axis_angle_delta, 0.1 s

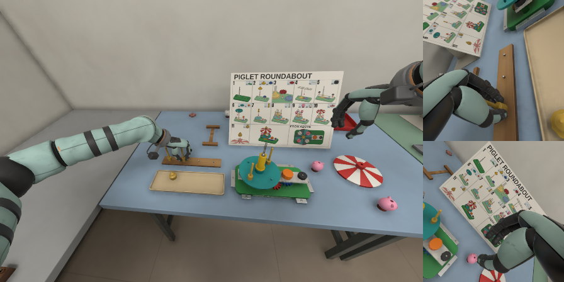R 545 -214 254, -1 0 -100, 99 17 0, 27, tips 13 19 104, 20 58 105, 5 58 105. L 601 223 26, 0 1 -100, -62 79 0, 9, tips 13 -26 104, 20 -47 106, 5 -49 105. Base. Head 11 26. Camera 228 17 471, 73 17 -67, 18 -98 -5

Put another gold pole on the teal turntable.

right position: 0.0 0.0 0.0; thumb: 0.0 0.0 0.0; index: 0.0 0.0 0.0
left position: -0.1 -0.1 1.4; gripper: 0.0; thumb: 0.1 -0.7 -0.1; index: -0.1 0.2 -0.1; middle: 0.0 0.3 -0.1
base: 0.0 0.0 0.0
